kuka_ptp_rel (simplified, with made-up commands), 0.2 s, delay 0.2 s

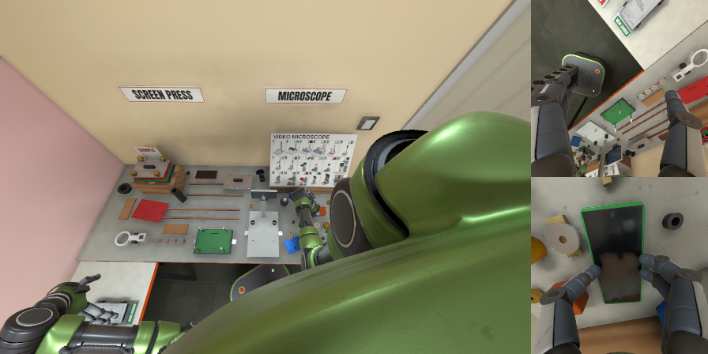R joints 30 -10 80 -39 -82 -69, 281 -414 24, 0 0 -100, 65 76 0, 54, tips 0 -36 145, 12 35 146, -12 36 146. L joints 51 -12 135 24 -90 149, 320 442 331, 0 0 -100, 98 21 0, 126, tips 0 75 145, 12 -74 147, -12 -74 147. Torso joints 830. Base. Camera 91 -33 1021, 46 -26 -85, -49 -87 0

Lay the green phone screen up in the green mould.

R: PTP_REL {A1 0.15, A2 -0.25, A3 0.74, A4 0.00, A5 -0.29, A6 -0.42}
R: GRIP(39.0)
L: PTP_REL {A1 0.05, A2 -0.01, A3 -0.01, A4 0.04, A5 0.00, A6 -0.04}
